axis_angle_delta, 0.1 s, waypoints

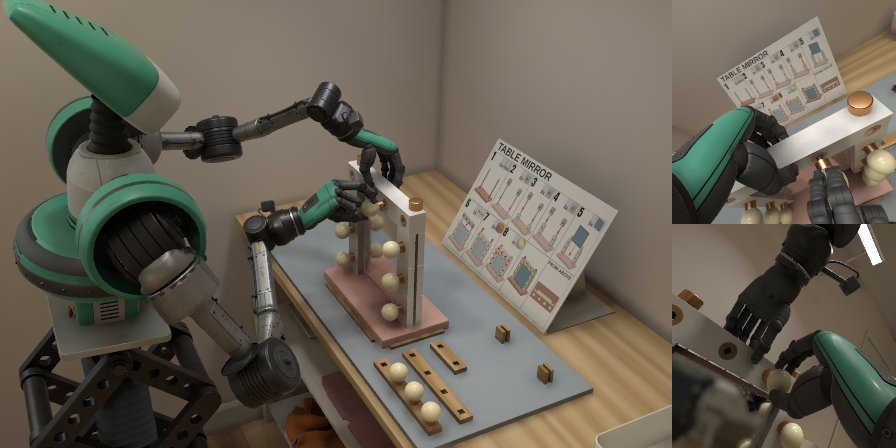R 505 -36 288, 91 -19 -37, 36 -8 93, 26, tips 15 26 124, 24 67 125, 6 67 125, -10 42 56, -22 41 51. L 562 -1 301, 0 -19 -98, -100 -1 0, 30, tips 15 -27 124, 21 -72 126, 4 -73 127, -13 -74 122, -28 -73 109. Base. Camera -106 -1275 1026, 35 80 -49, 91 -41 -2

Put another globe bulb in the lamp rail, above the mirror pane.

right position: 1.0 0.0 0.0; rotation: 0.04 0.87 -0.49 0.9; gripper: 1.2; thumb: 0.2 2.2 -0.6; index: -0.2 -1.1 -0.3; middle: 0.0 -1.1 -0.4; ring: 0.0 0.0 0.0; little: 0.1 0.0 0.1
left position: 0.0 0.1 0.0; rotation: -0.08 0.30 0.95 0.2; gripper: 1.6; thumb: 0.2 -2.5 -0.9; index: -0.1 1.4 -0.3; middle: 0.0 0.8 -0.2; ring: 0.0 0.2 0.0; little: 0.0 0.1 0.0
base: 0.0 0.0 0.0
